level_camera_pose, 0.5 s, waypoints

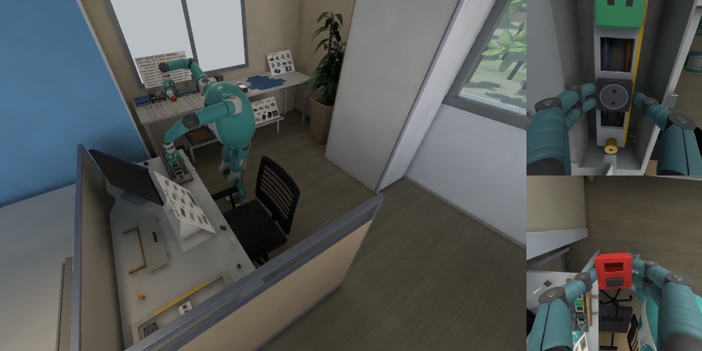R -778 706 1815, 0 100 1, 78 0 63, 42, tips 0 -30 145, 12 29 146, -12 29 146. L -673 1013 1267, -1 100 -1, 85 2 53, 52, tips 0 35 145, 12 -34 147, -12 -34 147. Base. Camera 1815, -2 66 75, 100 3 0
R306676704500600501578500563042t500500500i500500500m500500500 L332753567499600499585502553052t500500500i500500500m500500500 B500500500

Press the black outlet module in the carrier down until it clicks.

R306676704500600501578500563027t500529490i500477493m500477493 L332753567498600499585502553031t500495500i500507500m500505500
